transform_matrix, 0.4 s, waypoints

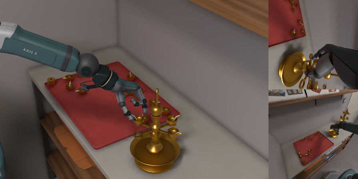R 543 -289 167, 8 -58 -81, 99 15 0, 28, tips 15 17 124, 15 77 126, 7 44 73. Base. Camera -29 -1129 930, 46 70 -55, 83 -55 0
matrix: -0.123 0.989 0.083 0.543 0.804 0.148 -0.576 -0.289 -0.582 -0.004 -0.814 0.167; gripper: 0.028; thumb: 0.015 0.017 0.124; index: 0.015 0.077 0.126; middle: 0.007 0.044 0.073
base: 0.000 0.000 0.000

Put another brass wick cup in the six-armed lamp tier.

matrix: -0.134 0.985 0.105 0.580 0.863 0.168 -0.477 -0.224 -0.488 0.027 -0.873 0.191; index: 0.015 0.076 0.125; middle: 0.007 0.043 0.075
